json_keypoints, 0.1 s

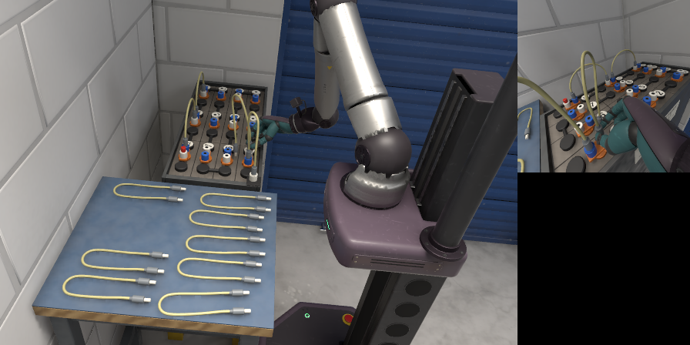R 342 -320 63, 62 42 -67, 59 -80 4, 1, tips 15 36 124, 16 59 125, 7 45 63, -11 43 55, -22 42 51. Base. Camera 331 764 792, -1 -79 -61, -99 -5 9
{"arm": {"points": [268.6, -371.0, 143.3, 336.1, -312.0, 62.9, 348.8, -329.0, 63.8], "thumb": [15.3, 35.6, 124.0], "index": [15.8, 58.8, 124.8], "middle": [6.7, 44.9, 62.8], "ring": [-10.6, 43.2, 55.4], "little": [-22.2, 41.6, 50.6]}, "base": [0.0, 0.0, 0.000]}

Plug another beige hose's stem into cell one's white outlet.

{"arm": {"points": [268.5, -371.0, 143.1, 336.3, -312.4, 62.7, 348.2, -328.5, 63.5], "thumb": [17.3, 59.6, 114.0], "index": [19.7, 36.0, 113.9], "middle": [6.5, 44.8, 62.7], "ring": [-10.8, 43.3, 55.3], "little": [-21.7, 41.5, 50.8]}}
